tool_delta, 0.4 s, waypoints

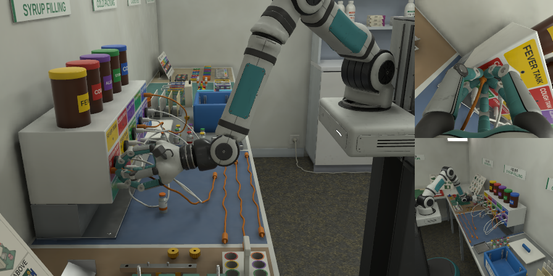R -212 396 921, -98 19 3, 3 -2 100, 13, tips 0 -15 144, 13 -5 143, 8 11 143, -7 12 143, -15 -5 144. Base. Camera 1375, -1 33 94, 100 2 0

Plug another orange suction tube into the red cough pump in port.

R508501465500500500511t500494501i506499502m504506502r496505502l495499501 B499500500
